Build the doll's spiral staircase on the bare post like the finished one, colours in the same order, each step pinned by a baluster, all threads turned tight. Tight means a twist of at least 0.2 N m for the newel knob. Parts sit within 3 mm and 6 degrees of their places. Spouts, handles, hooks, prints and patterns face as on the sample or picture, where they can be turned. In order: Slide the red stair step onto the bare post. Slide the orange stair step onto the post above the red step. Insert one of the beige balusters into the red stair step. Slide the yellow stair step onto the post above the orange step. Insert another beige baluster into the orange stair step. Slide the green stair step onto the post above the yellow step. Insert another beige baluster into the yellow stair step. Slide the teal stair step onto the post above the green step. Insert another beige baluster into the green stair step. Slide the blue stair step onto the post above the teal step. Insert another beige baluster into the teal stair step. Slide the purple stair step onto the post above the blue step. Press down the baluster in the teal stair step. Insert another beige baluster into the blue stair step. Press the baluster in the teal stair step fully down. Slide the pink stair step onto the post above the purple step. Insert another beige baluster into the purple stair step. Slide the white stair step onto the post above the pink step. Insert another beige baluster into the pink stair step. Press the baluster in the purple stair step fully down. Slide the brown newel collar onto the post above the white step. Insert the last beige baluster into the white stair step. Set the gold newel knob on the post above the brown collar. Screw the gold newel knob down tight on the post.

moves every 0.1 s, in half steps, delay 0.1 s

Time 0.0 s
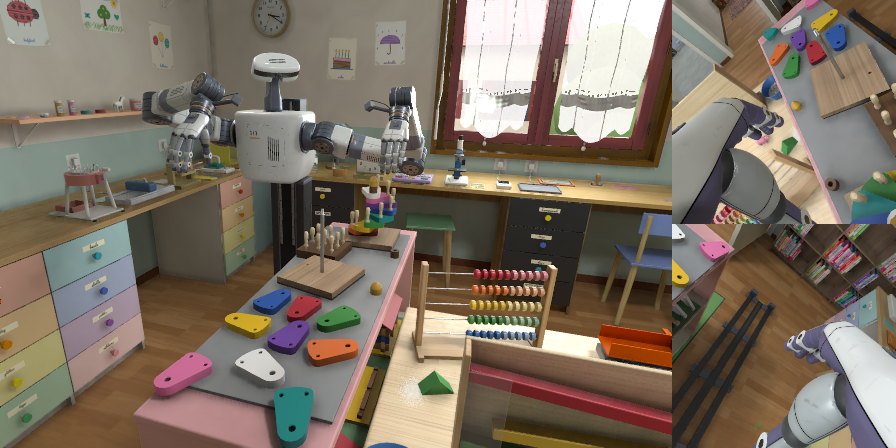C518 R405552534500600500471500404096t515488623i521606624m504606625r487607622l472604602e350520612 L540557565500600500529500596096t515512623i521394624m504394625r487393622l472396602e573565642

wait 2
Li501500500r500511501l500502501
Li502500500m501500500r500542494l502524507
Lm502500500r502564467l506554496
Li502500500r503552448l507562468
Lr502523454l504539454
Lr501504475l502512462
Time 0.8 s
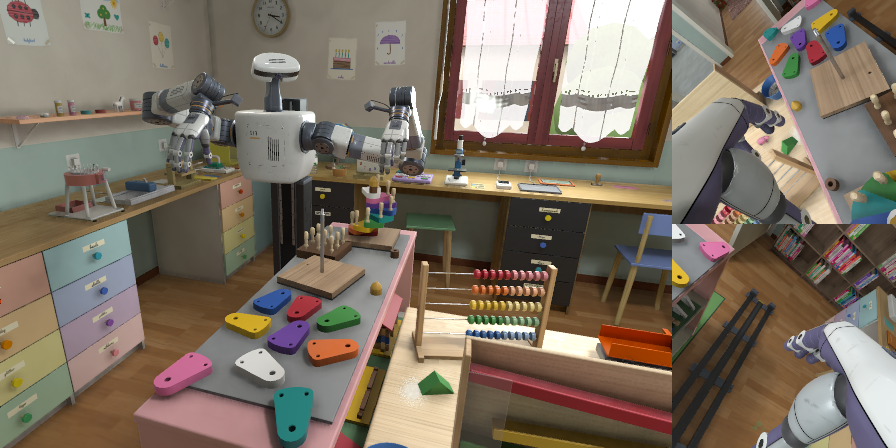C518 R405552534500600500471500404096t515488623i521606624m504606625r487607622l472604602e350520612 L540557565500600500529500596096t515512623i523395624m506394625r490460582l478458588e573565642

hold
Lr500500498
Lr500500498l500500498
Ri501500500r500489501l500498501
Ri502500500m501500500r500458494l502476507
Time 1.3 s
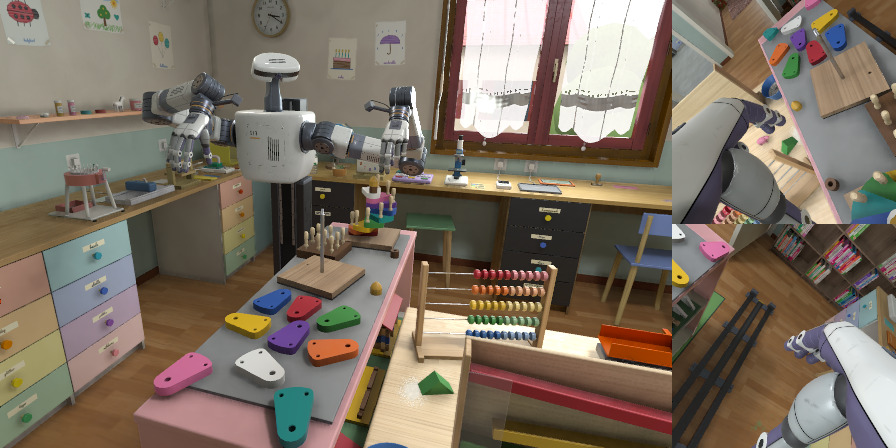C518 R405552534500600500471500404096t515488623i521606624m504606625r487605622l472604603e350520612 L540557565500600500529500596096t515512623i524395624m506394625r490460566l478461560e573565642

Rm502500500r502436467l506446496
Rm502500500r503448447l507438468
Ri501500500r502475456l504461454
Rl502488462
hold
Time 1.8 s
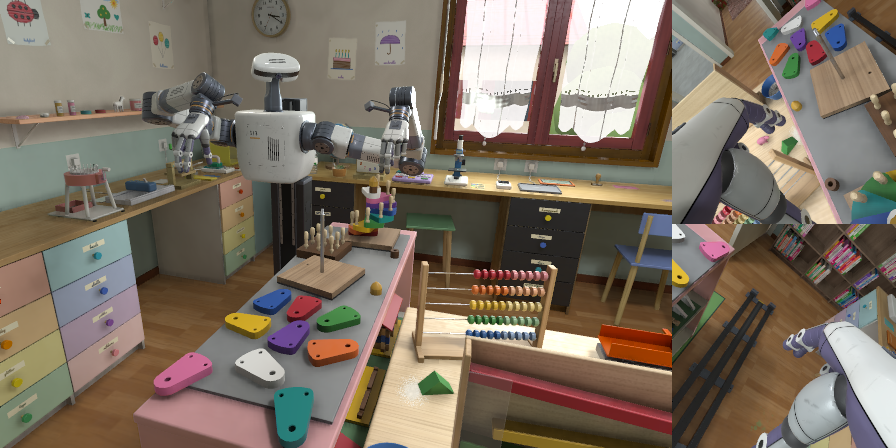C518 R405552534500600500471500404096t515488623i524605624m506606625r490539571l478539565e350520612 L540557565500600500529500596096t515512623i524395624m506394625r490460566l478461560e573565642

Rr500501495l501500494
R500498500r500500498l500500498 L500498500
R500490500r500500498e500490500 L500490500e500490500
R500478500r500500498e500478500 L500478500e500478500
R500466500r500500498e500466500 L500468500e499466502
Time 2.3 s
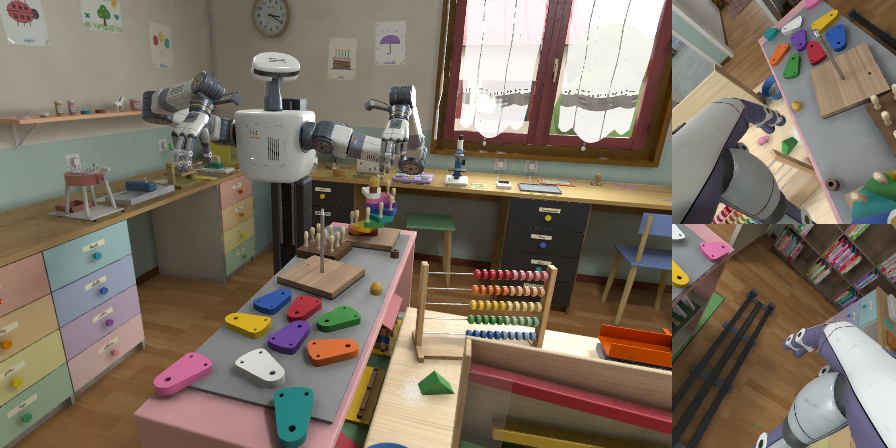C518 R405550534500600500471500404096t515488623i524605624m506606625r490539568l478539560e350518612 L540555565500600500529500596096t515512623i524395624m506394625r490460566l478461560e573563641

R500460500e500460500 L500460500e500460500
R500452500r500501499e502454501 L500450500e501454498
R500450500e502454501 L500448500e499454496
R500450500e502454501 L500450500e499454496
R500454500e500454500 L500454500e501456498
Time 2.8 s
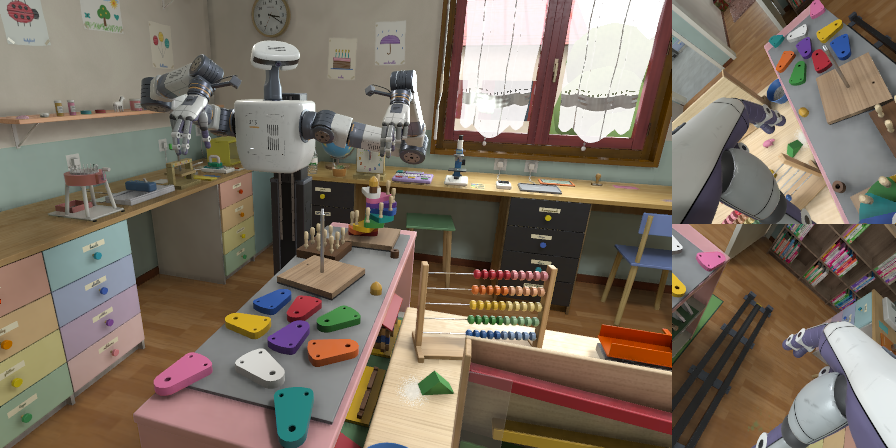C518 R405538534500600500471500404096t515488623i524605624m506606625r490540566l478539560e351507612 L540543565500600500529500596096t515512623i524395624m506394625r490460566l478461560e573551641

R500456500e500456500 L500456500e500456500
R500456500e500456500 L500458500e499456502
R500456500e500456500 L500456500e500456500
R500458500e500458500 L500458500e499458502
R500456500e500456500 L500456500e500456500
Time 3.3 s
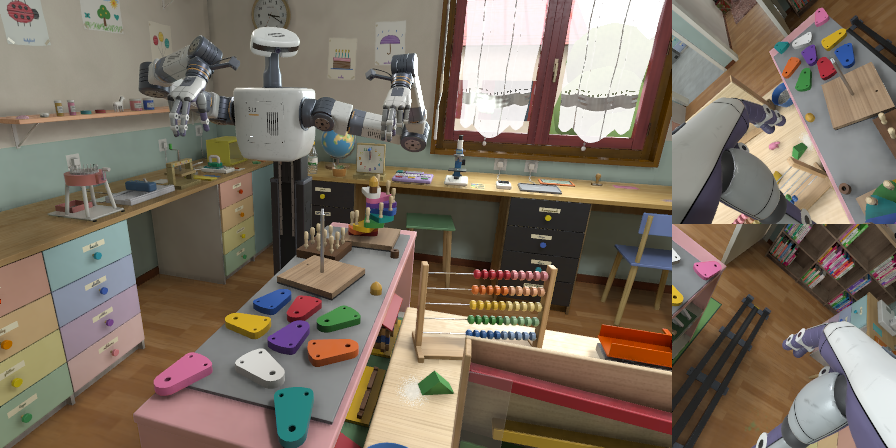C518 R405526534500600500471500404096t515488623i524605624m506606625r490540566l478539560e351496612 L540531565500600500529500596096t515512623i524395624m506394625r490460566l478461560e573540641

R500454500e500454500 L500456500e500454500
R500454500e500454500 L500454500e500454500
R500454500e500454500 L500454500e500454500
R500456500e500456500 L500454500e500454500
R500456500e500456500 L500456500e500456500
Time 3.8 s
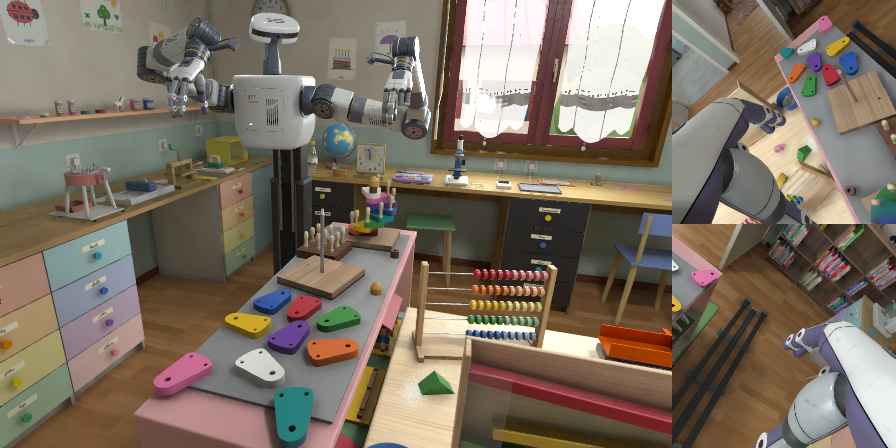C518 R405515534500600500471500404096t515488623i524605624m506606625r490540566l478539560e351484612 L540519565500600500529500596096t515512623i524395624m506394625r490460566l478461560e573528641

R500458500e500458500 L500458500e500458500
R500460500e500458500 L500460500e500460500
R500460500e500460500 L500460500e500460500
R500460500e500460500 L500460500e500460500
R500460500e500460500 L500460500e499460502
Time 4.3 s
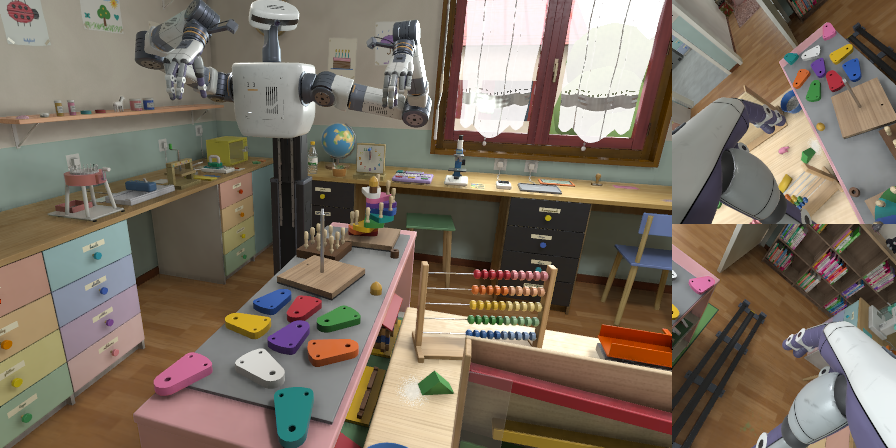C518 R405504534500600500471500404096t515488623i524605624m506606625r490540566l478539560e351473612 L540509565500600500529500596096t515512623i524395624m506394625r490460566l478461560e573518641

R500462500e498460499 L500462500e499460502
R500466500e498460499 L500466500e500460506
R500474500e498466499 L500472500e500468506
R500484500e498480499 L500484500e501480504
hold
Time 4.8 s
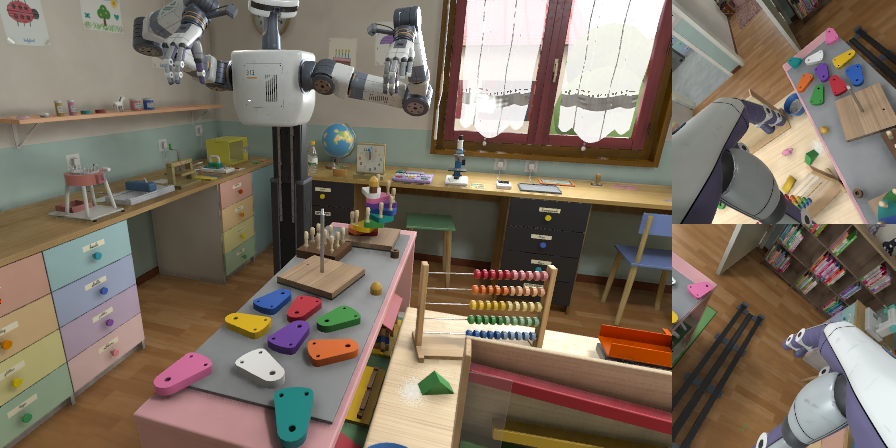C518 R405496534500600500471500404096t515488623i524605624m506606625r490540566l478539560e350464612 L540501565500600500529500596096t515512623i524395624m506394625r490460566l478461560e573509642

hold
hold
hold
hold
hold
B501500503
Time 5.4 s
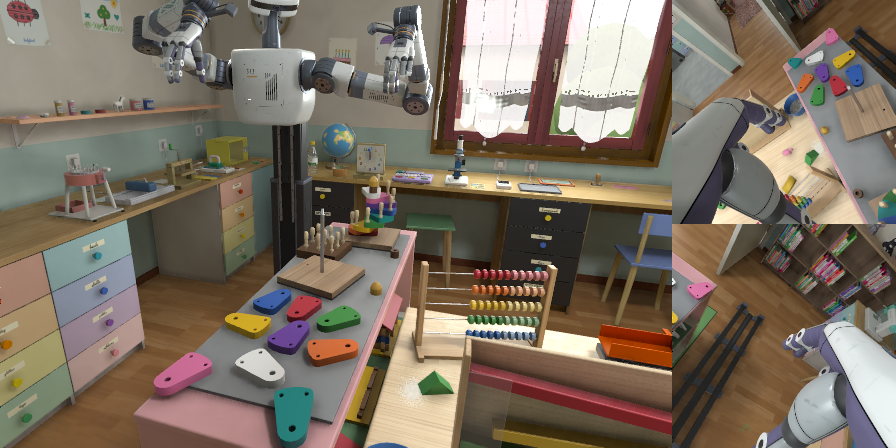C518 R405496534500600500471500404096t515488623i524605624m506606625r490540566l478539560e350465612 L540501565500600500529500596096t515512623i524395624m506394625r490460566l478461560e573509642

B504500508
B509500515
B513500522
B517499529
B521499535
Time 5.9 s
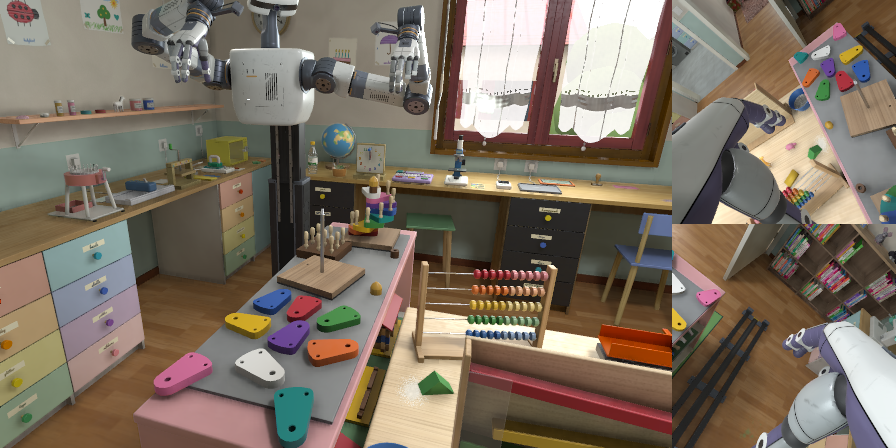C518 R413496527500600500477500403096t515488623i524605624m506606625r490540566l478539560e354464601 L546501567500600500523500597096t515512623i524395624m506394625r490460566l478461560e574509645

B526499542
B530497548
B534495554
B538494559
B543491564
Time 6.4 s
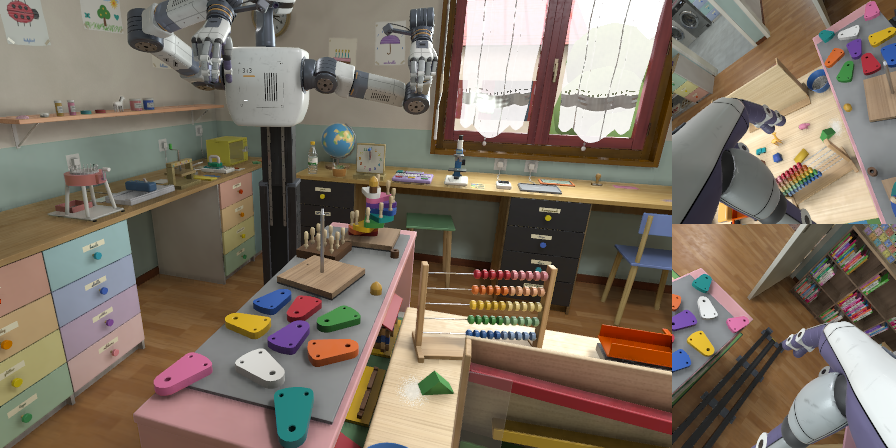C518 R437496509500600500495500400096t515488623i524605624m506606625r490540566l478539560e365464571 L560501572500600500505500600096t515512623i524395624m506394625r490460566l478461560e573509654

B546488568
B549485572
B552481576
B555476580
B556472582
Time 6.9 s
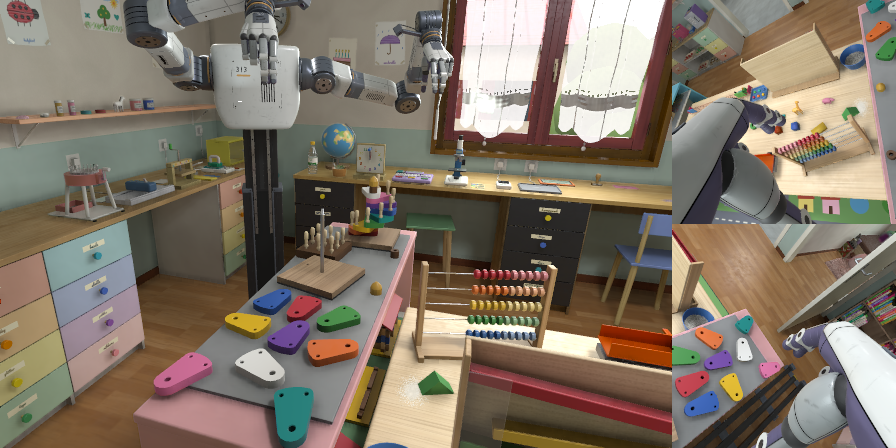C518 R470496489500600500522500402096t515488623i524605624m506606625r490540566l478539560e384464529 L573501582500600500478500598096t515512623i524395624m506394625r490460566l478461560e563509665

B556468585
B555464586
B553459586
B552455587
B548453587
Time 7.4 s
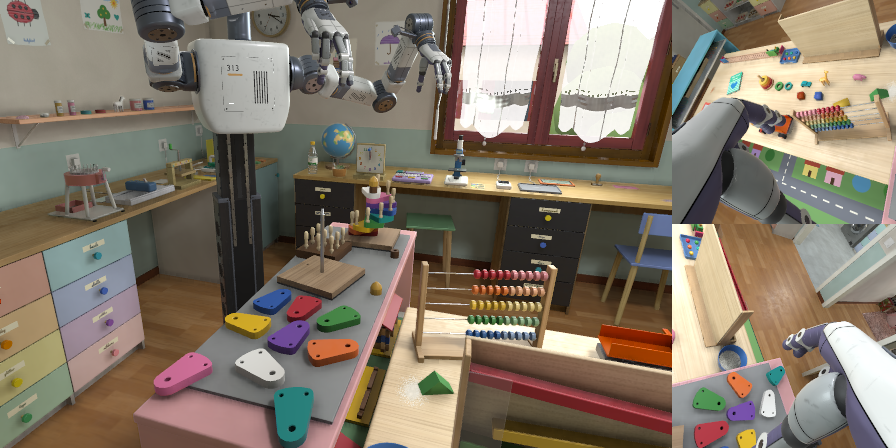C518 R505496476500600500551500414096t515488623i524605624m506606625r490540566l478539560e410464488 L573501597500600500449500586096t515512623i524395624m506394625r490460566l478461560e538509672

B545450587
B540449585
B536448583
B531449581
B525451577
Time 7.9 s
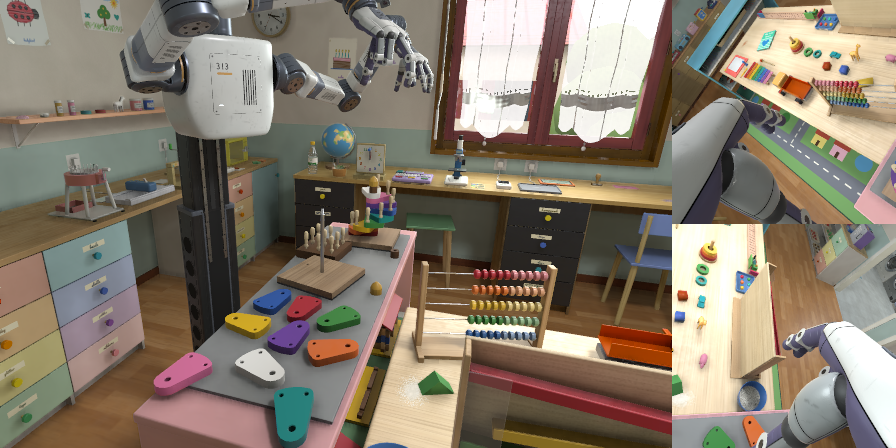C518 R530496476500600500575500434096t515488623i524605624m506606625r490540566l478539560e436464459 L558501612500600500425500566096t515512623i524395624m506394625r490460566l478461560e501509674

B521452574
B518455570
B514458566
B510462561
R499500502 B507466556
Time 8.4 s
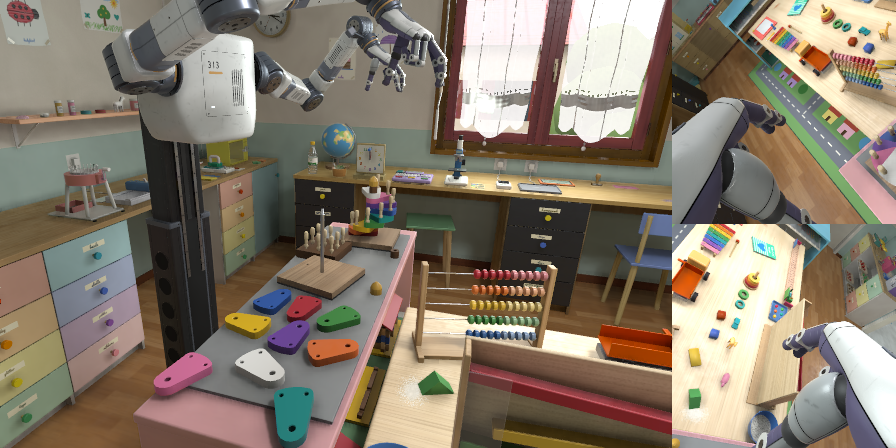C518 R543496487500600500589500455096t515488623i524605624m506606625r490540566l478539560e457464446 L535501625500600500411500545096t515512623i524395624m506394625r490460566l478461560e465509671

B505470550
B503474544
B502478538
B501482531
B501487524
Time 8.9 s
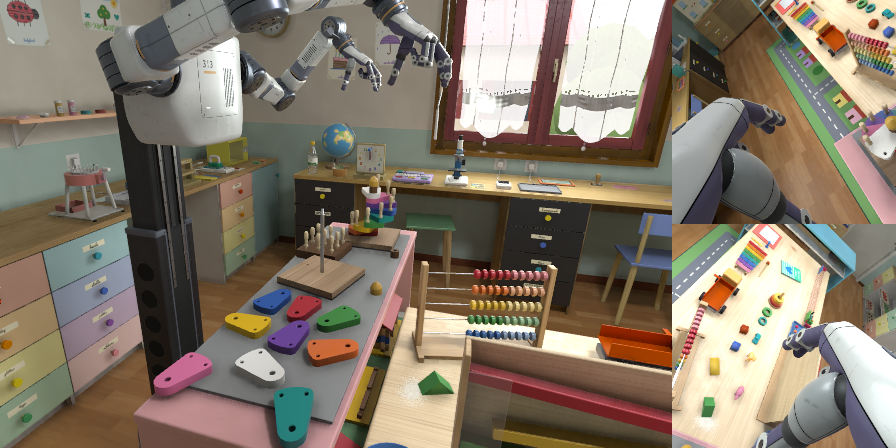C518 R546496497500600500595500469096t515488623i524605624m506606625r490540566l478539560e468464444 L518501633500600500405500531096t515512623i524395624m506394625r490460566l478461560e442509667

B500491517
B500495510
hold
hold
hold
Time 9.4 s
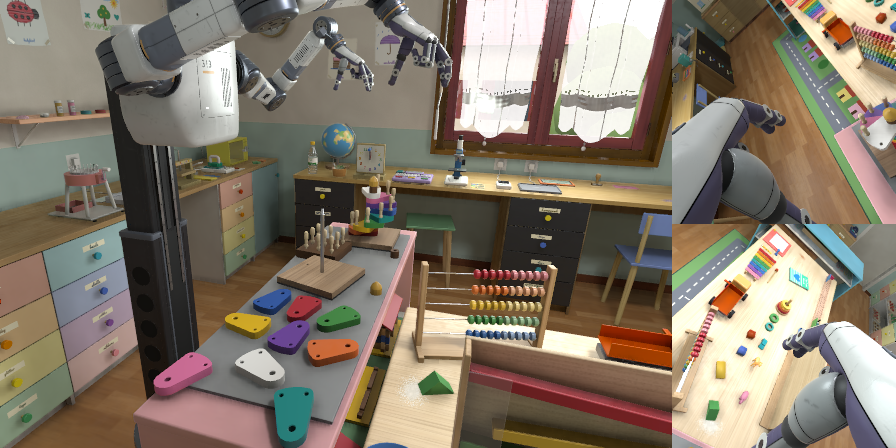C518 R547496500500600500596500473096t515488623i524605624m506606625r490540566l478539560e470464444 L514501635500600500404500528096t515512623i524395624m506394625r490460566l478461560e437509666

L500500500
hold
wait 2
R501502504502498501500
R501504509506496502500
R500508517512494502500
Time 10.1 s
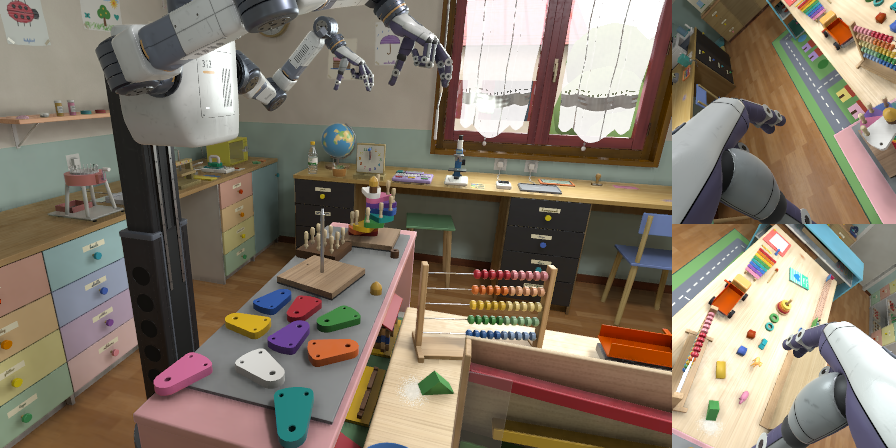C518 R547496501500600501596501473096t515488623i524605624m506606625r490540566l478539560e470465444 L514501635500600500404500528096t515512623i524395624m506394625r490460566l478461560e437509666

R499510527518492504500
R496512535524488504500e501514492
R496510545530484504500e500516489
R494508551537484505500e499522485
R494502559545482505500e503530486
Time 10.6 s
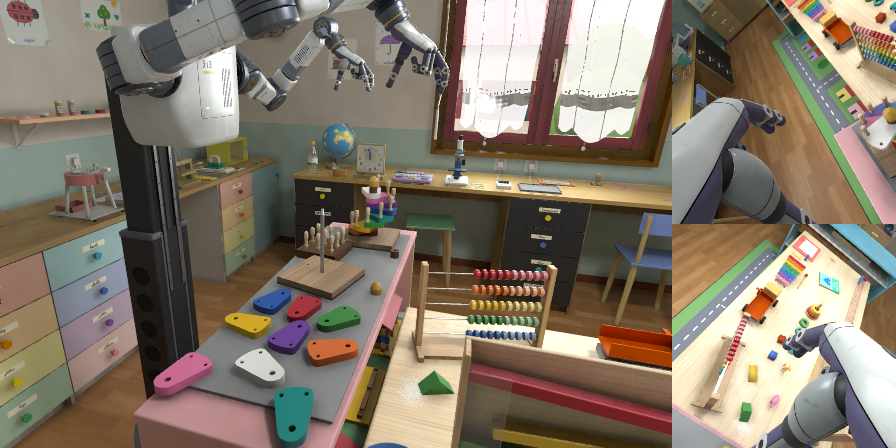C518 R546499510495598520598508484096t515488623i524605624m506606625r490540566l478539560e471469442 L514501635500600500404500528096t515512623i524395624m506394625r490460566l478461560e437509666

R492494563551482506500e503532486
R492484563557482506500e502538484
R493472561563486503500e500546481
R494456557569488503500e499548480
R497442550575490504500e498548482
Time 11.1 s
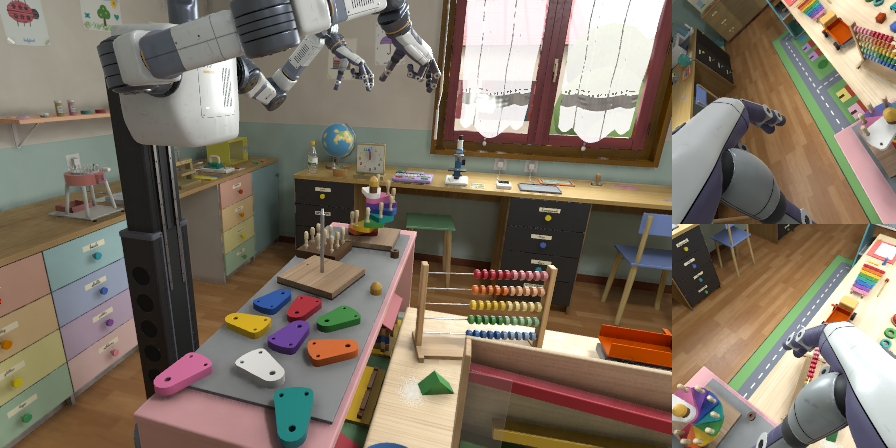C518 R544494528485577562599515505096t515488623i524605624m506606625r490540566l478539560e471479438 L514501635500600500404500528096t515512623i524395624m506394625r490460566l478461560e437509666

R504426536580494501500e498548482
R510418519582500502500e494554481
R515412499584506503500e492558480
R519416481584510503500e490560481
R525420466582516504500e492554487
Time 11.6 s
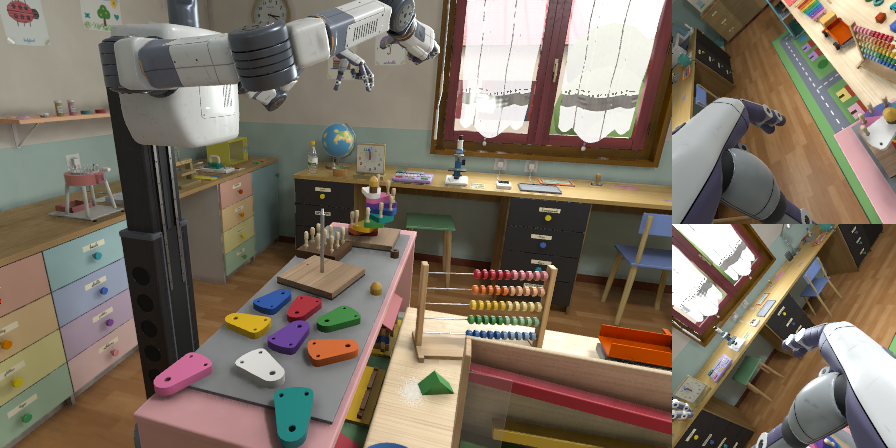C518 R545472535483517597598510516096t515488623i524605624m506606625r490540566l478539560e470492433 L514501635500600500404500528096t515512623i524395624m506394625r490460566l478461560e437509666

R528434457579520505500e490554488
R530452451573524509500e490554492
R530476451567528514500e489552494
R526500456560530517500
R524526464549532524500e491548501
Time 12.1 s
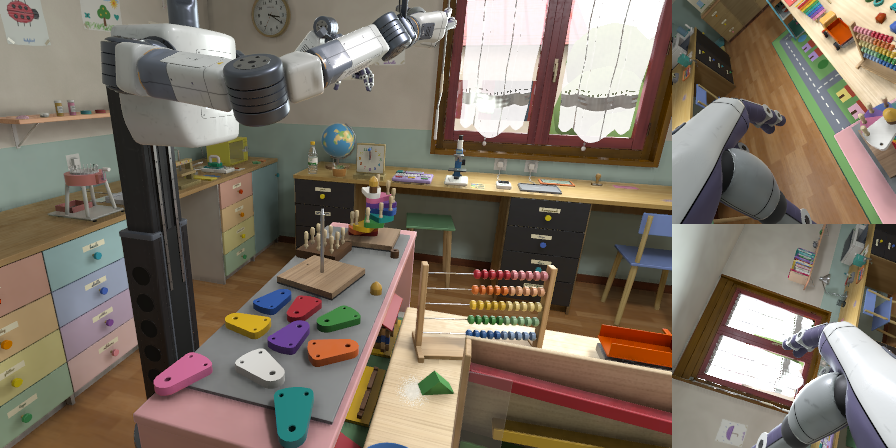C518 R554457523504455589599511501096t515488623i524605624m506606625r490540566l478539560e467505431 L514501635500600500404500528096t515512623i524395624m506394625r490460566l478461560e437509666

R520550473540534529500e491540501
R515578482531534537500e492538504
R511602487526534546500e492540506
R507626486519534554500e490540505
R502652484511534564500e490538505
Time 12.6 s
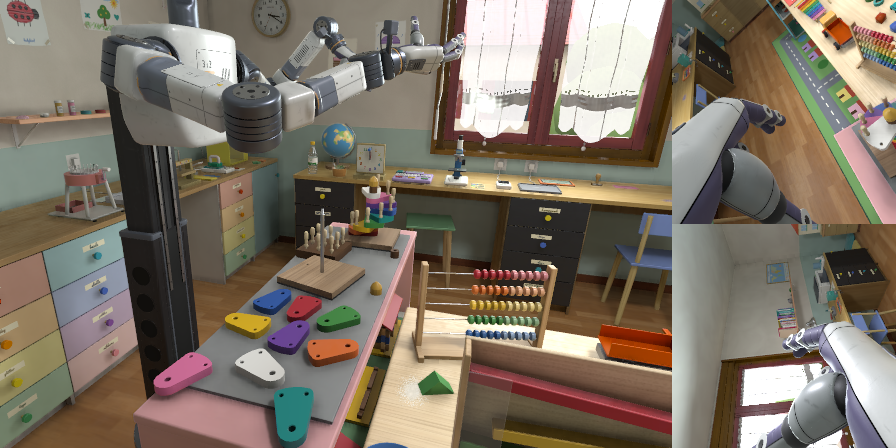C518 R560474516546439565587545480096t515488623i524605624m506606625r490540566l478539560e465516432 L514501635500600500404500528096t515512623i524395624m506394625r490460566l478461560e437509666

R492682474507534575500e487538502
R481708464508532586500e484536498
R470722449507532592500e480534495
R455724435509534594500e479530493
R443712428512536591500e480526491
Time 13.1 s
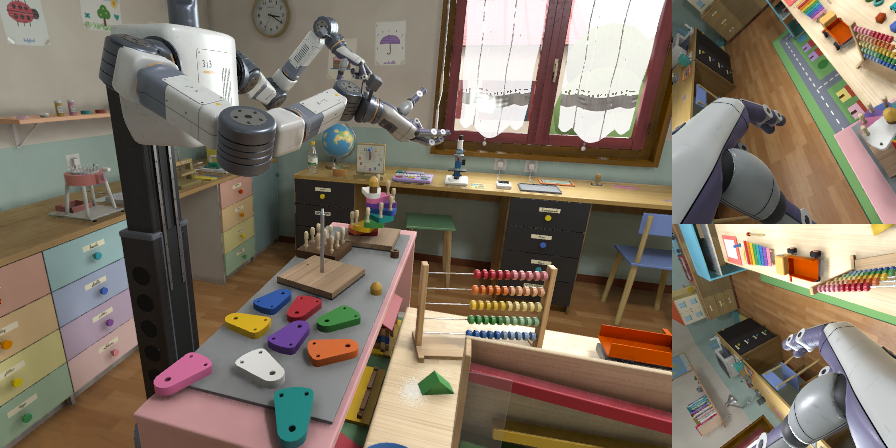C518 R557527506590487542528590466096t515488623i524605624m506606625r490540566l478539560e460525431 L514501635500600500404500528096t515512623i524395624m506394625r490460566l478461560e437509666

R430696424515540588500e479522488
R418678422515542584500e479518486
R408658425513544581500e479516486
R400638430513544577500e479516486
R399614438513544571500e481514487
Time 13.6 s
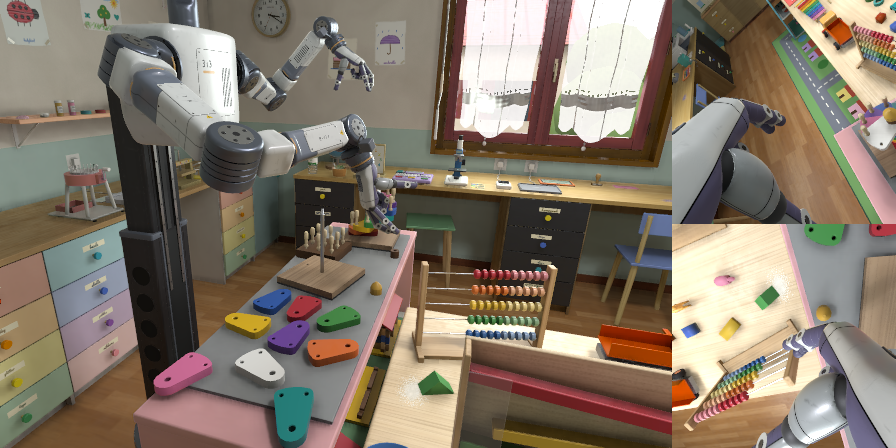C518 R536576486584553512449584482096t515488623i524605624m506606625r490540566l478539560e454530427 L514501635500600500404500528096t515512623i524395624m506394625r490460566l478461560e437509666

R398594446511542565500e481512487
R398576453509540563500e483512489
R402560460506538560500e483510489
R410546468506534553500e484510492
R418534475506530549500e486508493
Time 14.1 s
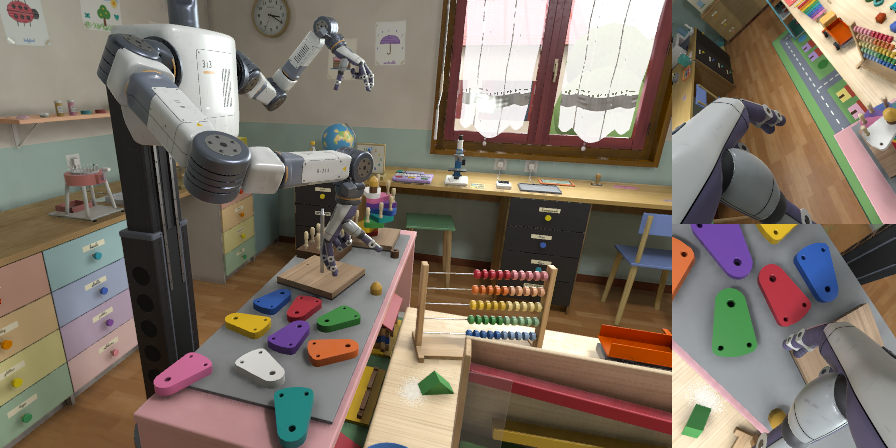C518 R508598473544590495411544512096t515488623i524605624m506606625r490540566l478539560e449534424 L514501635500600500404500528096t515512623i524395624m506394625r490460566l478461560e437509666

R426522480503526544500e487506493
R438516484504522537500e489506494
R447510487504518531500e489506494
R455508490503516527500e491506495
R464504493503512522500e494504498
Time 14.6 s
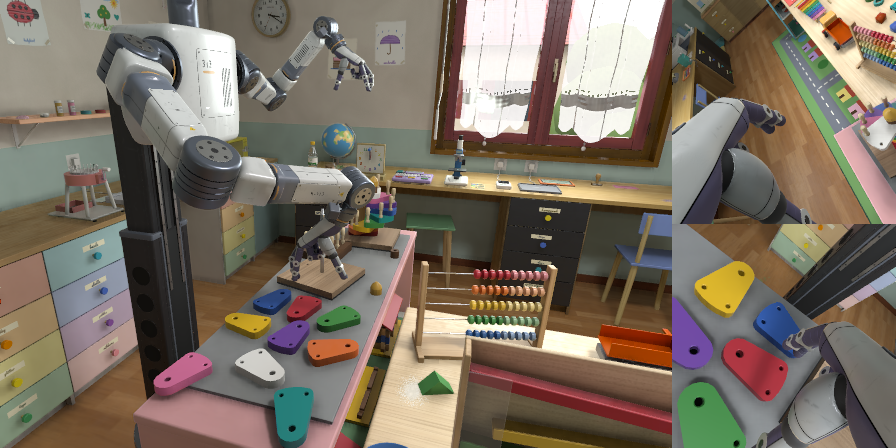C518 R489603468510599493406511531096t515488623i524605624m506606625r490540566l478539560e446535422 L514501635500600500404500528096t515512623i524395624m506394625r490460566l478461560e437509666

R472502494502508518500
R482500496500506511500
R490500499500504506500
hold
hold
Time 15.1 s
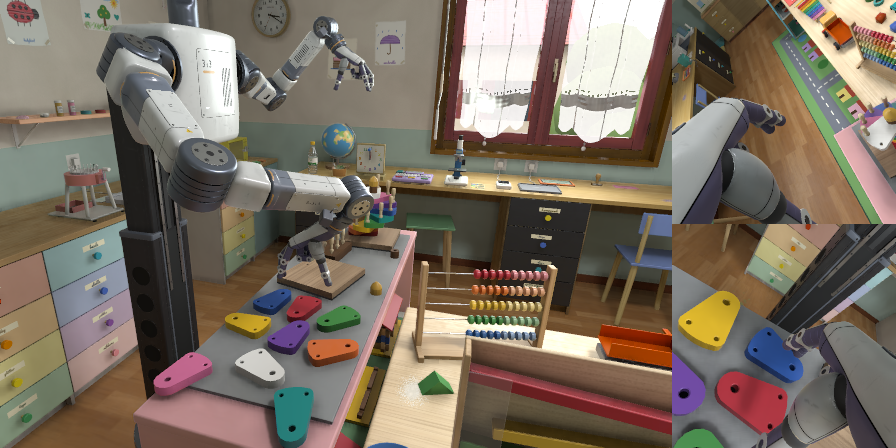C518 R484604467497600494407500537096t515488623i524605624m506606625r490540566l478539560e445536422 L514501635500600500404500528096t515512623i524395624m506394625r490460566l478461560e437509666

R502504501t500502501i500497501m500498500 Lt500498501i500503501m500502500
R502508501t500512501i500485501m500488500 L499500497t500488501i500515501m500512500
R500514500t500511501 L494506487t500489501
R499518502t500513501i500489500m500488500 L488520474500502500500t500486501i500511500m500512500
R499524502t500504501i500501500m500498500 L481548457500508500500t500488500i500510500m500512500
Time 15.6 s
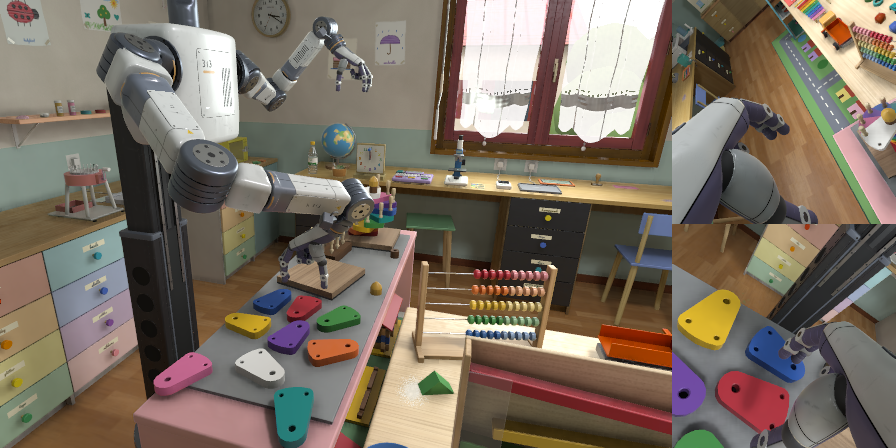C518 R484606467497600493407500537078t515500624i524590626m506594625r490540566l478539560e445537423 L513503632500600500404500528078t515500624i524410626m506406625r490460566l478461560e436510666

R499526502t500519500i500493500m500491499r500500498l501500498 L474576442500516500500t500488500i500511500m500512500
R499526502t500504500i500498500m500498500r501500500l501500500 L466600428500526500500t500488500i500511500m500512500
R501524503t501519499i499489500m500490499r500500498l500500498 L463614421500534500500t500489500i500511500m500512500e443548488
R501524503t500498499i500500499m500498500r500500501l500500501 L461620418498538499500t500490500i500512500m500512500e441542485
R501526503t500494499i500502499m500499500 L463622419498540499500t500491500i500513500m500512500e448534486
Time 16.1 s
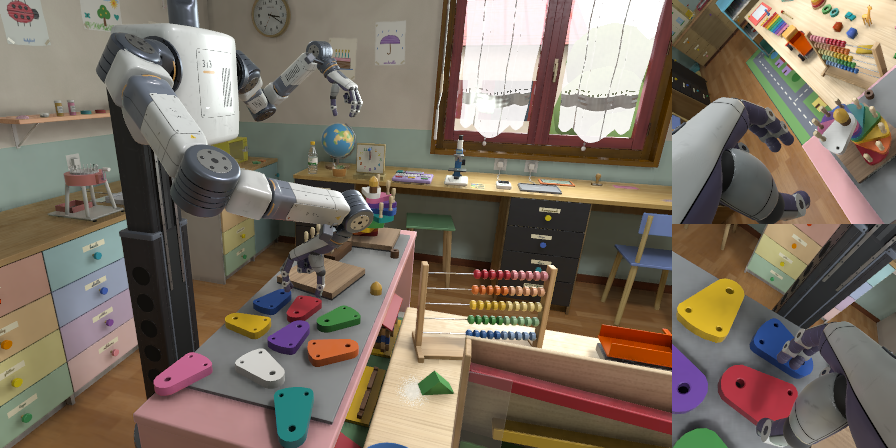C518 R484613468497600493407500537053t516516625i523583626m506585625r490540565l479539558e446539425 L505528614500600501413500550042t515482625i524426626m506425625r490460566l478461560e424521663

R499524502i501505500 L463624419500540500500t500491500i500507500m500507500e456528486
R499522502 L465624420500540500500t500492500i500504500m500505500e465518490
R499520502t500498500m500501500 L464624421498540499500t500496500m500504500e475510493
R499520502 L464626421498540499500t500499500i500502500m500501500
R502520501 L464626423500538500500t500494498i499504499m500504499r500500499l501500499
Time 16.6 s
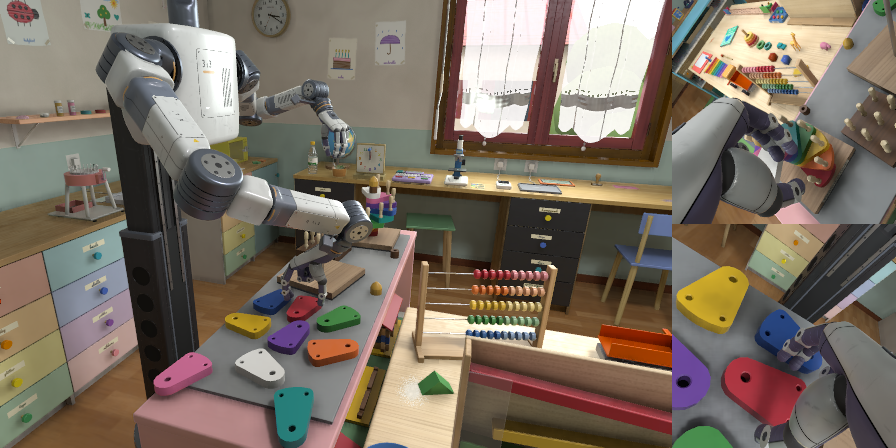C518 R484618468497600494407500537067t515506624i524588626m506588625r490540566l479539560e446541428 L496559594500600500436500577024t515473625i524435626m506434625r490460566l478461560e417525661

R503518499 L464628421500538500500t500498500i500500499m501501500r500499500l501500500
R507520498 L469622427498536499500i500499500
R510520497 L470616434498532499500r500500501
R508516496 L477596447501520498500
R503510499 L484572462501510498500
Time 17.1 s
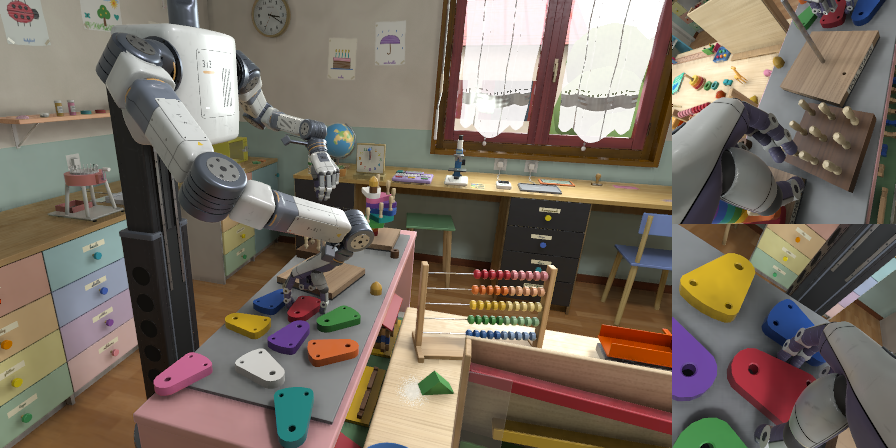C518 R485623468497600493407500537067t515506624i524588626m506588625r490540566l479539560e447543431 L488589576500600500460500591022t515471625i524435626m507435625r490460566l479461560e427528660

L491544478
L494522492
Rm500500501 L501508498
hold
hold
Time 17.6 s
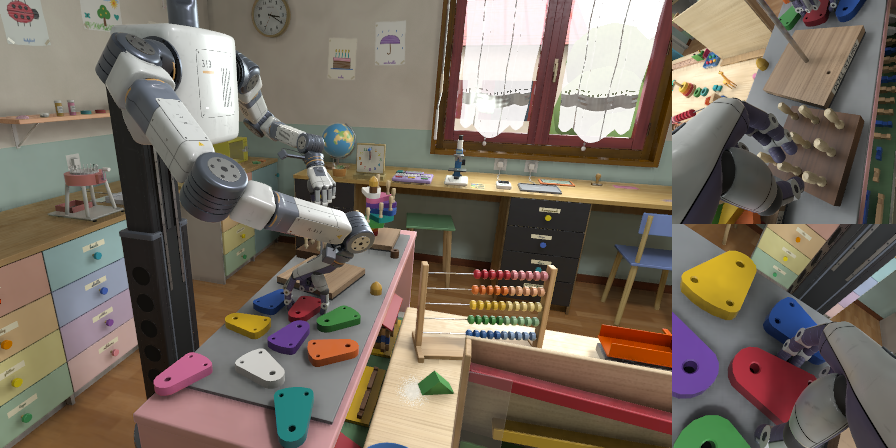C518 R485624468497600494407500537067t515506624i524588626m506588625r490540566l479539560e447543431 L486595573500600500461500592022t515471625i524435626m507435625r490460566l479461560e427533657

Rm500500501
hold
Rt500506500i500496500m500495501
hold
Ri500496500m500495500 L500500500
R501506498498498499500t500505500i500495500m500495500
Rt500504500
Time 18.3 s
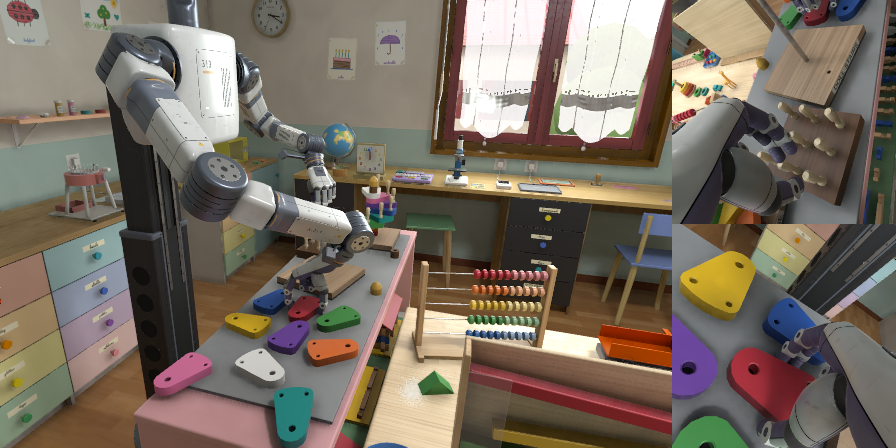C518 R485623468497600494407499536058t515512624i524583626m507586625r490540566l479539560e447543431 L486595573500600500461500592022t515471625i524435626m507435625r490460566l479461560e427533658

R503504497t500504500i500495500m499500500
Rt500504500i499498500m500497500
R503504497499498497500t501518498i499491499m499490499r500500498l500500498
R501500498t502530494i498485498m500483498r500500497l501500497
R501496498t503533492i498482497m500482497
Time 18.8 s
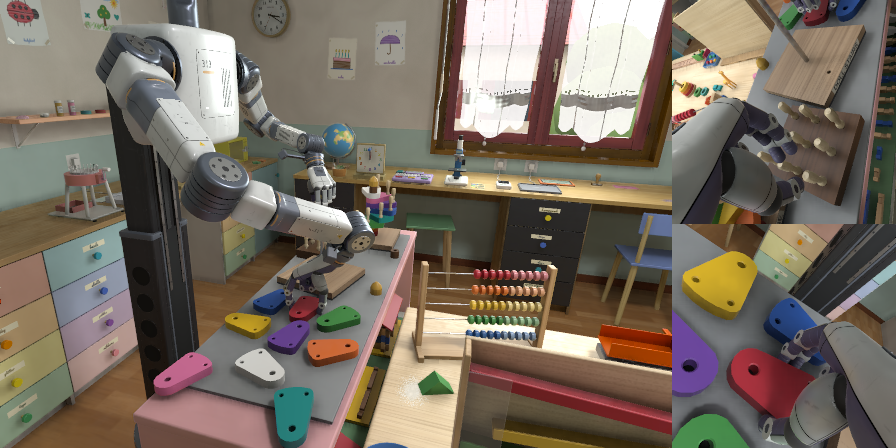C518 R485623468497600494406500535052t515516624i524581626m506584625r490540564l479539558e447543431 L486595573500600500461500592022t515471625i524435626m507435625r490460566l479461560e427533658

R501478498t503534491i498480497m500482497r500500497l501501497
R500452500500500500500m499482496r500500497
R495420507502486501500t503534490i499481497l500500498e506468472
R487392519502464501500r500500497l500500498e518454474
R480374539504440501500e541430481
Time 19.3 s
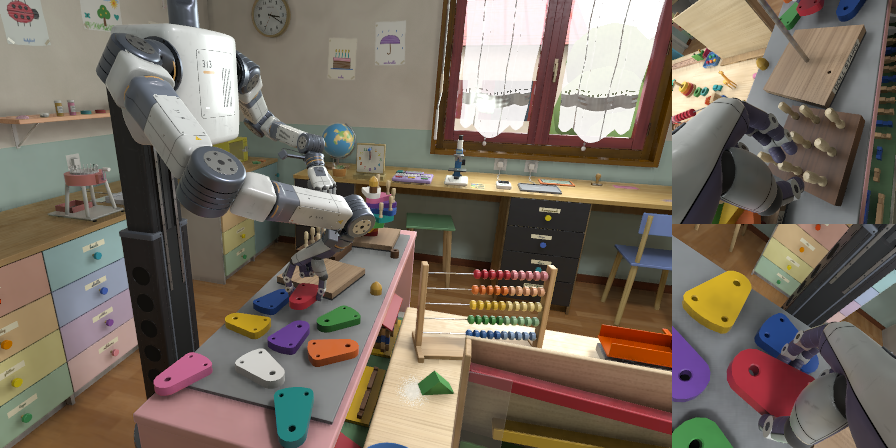C518 R484608470499600494403500524051t515516624i524580625m506583625r490540560l479540555e448537426 L486595573500600500461500592022t515471625i524435626m507435625r490460566l479461560e427533658

R468372559503424503500m500483496r500501497l500501498e565404496
R462378578503416503500e586386522
R462386593503412503500e596374553
R476400602501414503500r499501498l500501498e596380588
R494412611501414503500e589394619
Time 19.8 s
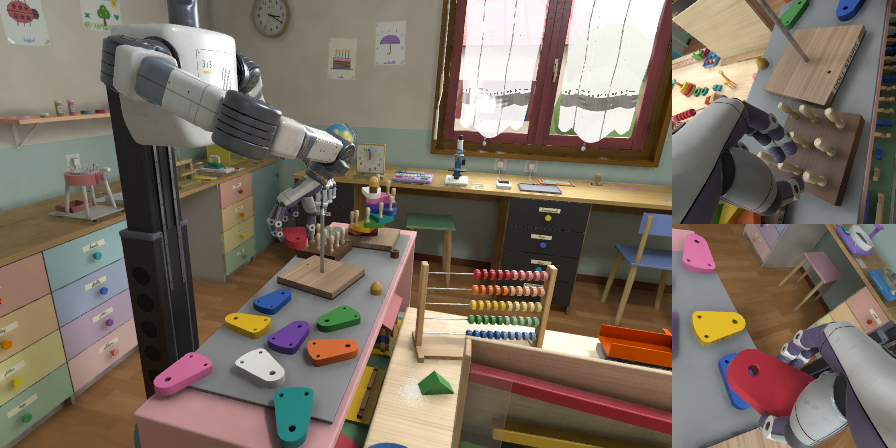C518 R476579489501600497411500455051t515516624i524580625m507583625r490541557l479541552e468509434 L486595573500600500461500592022t515471625i524435626m507435625r490460566l479461560e427533658

R517430612502420501500e572412632 Le497504497
R537450609502430501500r500502499e548456626
R542472590500448500500e526506599
R538492567500468500500e510540567
R524506539e501544539
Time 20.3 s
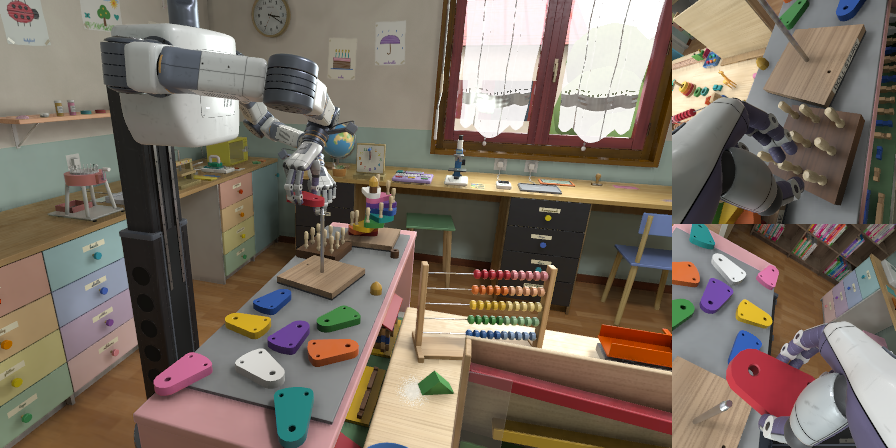C518 R483568514502600498447499415051t515516624i524580625m507583625r490543556l478542551e479502462 L486595573500600500461500592022t515471625i524435626m507435625r490460566l479461560e427534657

R513512517e498534518
R505510504501500498500e497520503
hold
hold
hold
R500504500502498501500
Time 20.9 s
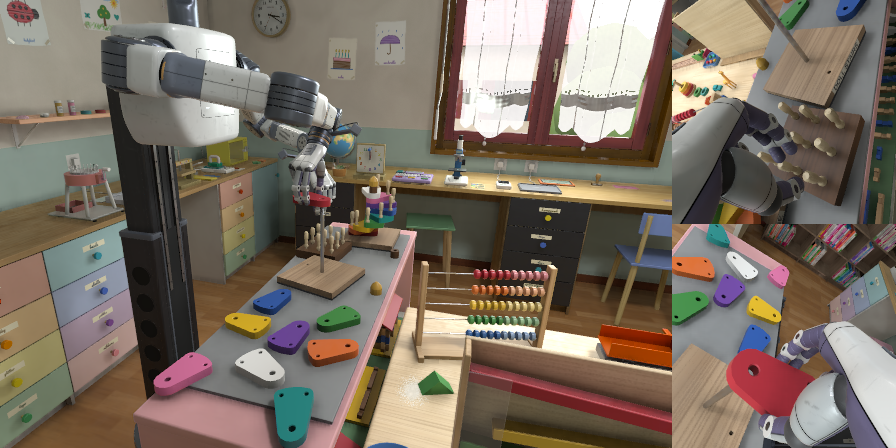C518 R485569516503600498448500414051t515516624i524580625m507583625r490543556l478542551e479507464 L486595573500600500461500592022t515471625i524435626m507435625r490460566l479461560e427533657

R500508500501496503500
R500514500501494503500
R500520500501494503500
R500528500
R500528500
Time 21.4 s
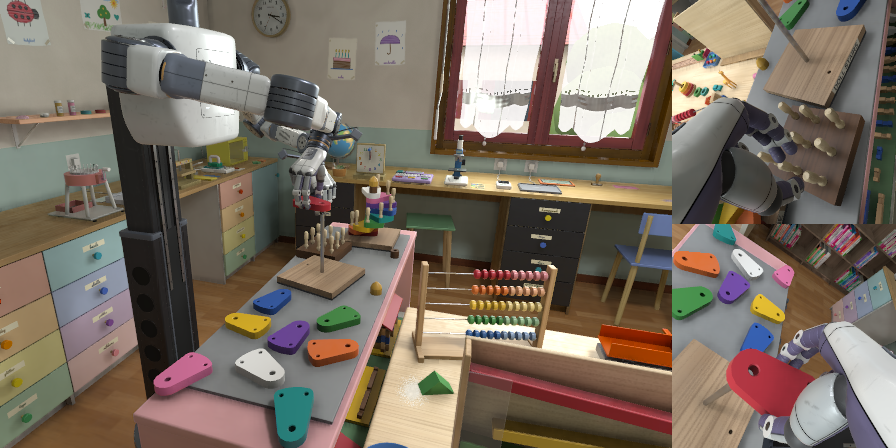C518 R485574516501600499452500412051t515516624i524580625m507583625r490543556l478542551e478509464 L486595573500600500461500592022t515471625i524435626m507435625r490460566l479461560e427533657

R500522500
R500514500e496520501
hold
R500502500
hold
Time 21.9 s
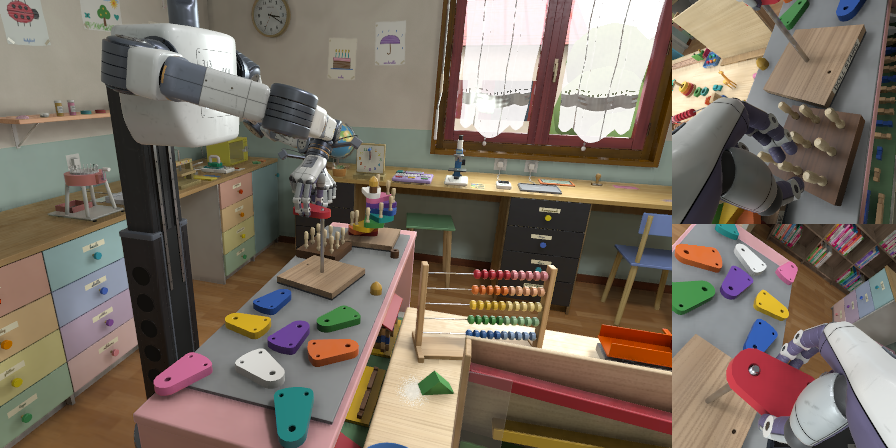C518 R485577516501600499452500412051t515516624i524580625m507583625r490543556l478542551e478512464 L486595573500600500461500592022t515471625i524435626m507435625r490460566l479461560e427533657

hold
R500504500
R500514500
R500534500e493526502
R499552502e486548503
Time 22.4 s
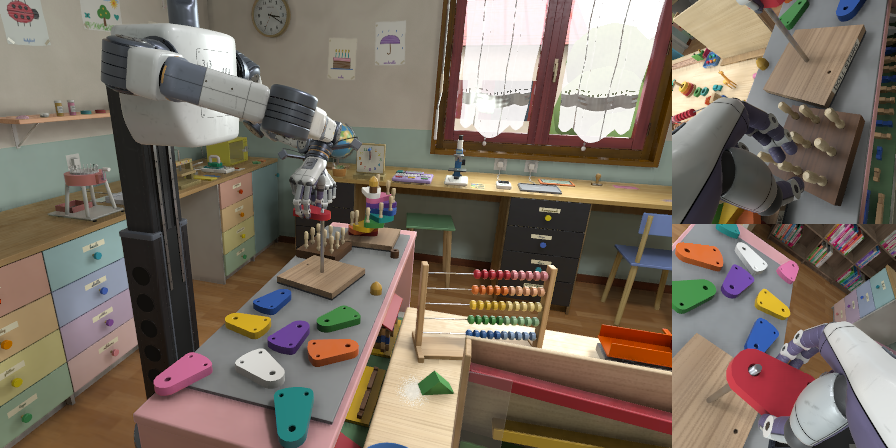C518 R485580516501600500452500412051t515516624i524580625m507583625r490543556l478542551e477514465 L486595573500600500461500592022t515471625i524435626m507435625r490460566l479461560e427533657

R500566500e483556507
R500572500e480558510
R500574500500498500500e477558511
R500574500e473562511
R498574499e473558511
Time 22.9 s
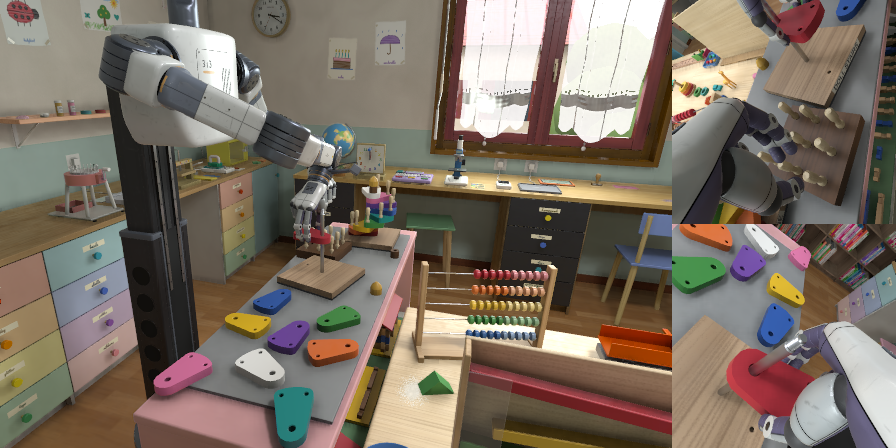C518 R485598516500600499452500412051t515516624i524580625m507583625r490543556l478542551e472530467 L486595573500600500461500592022t515471625i524435626m507435625r490460566l479461560e427533657

R498574499e474548514
R500566500e476542515
R499558502e476540515
R500546500e481530512
R500536500
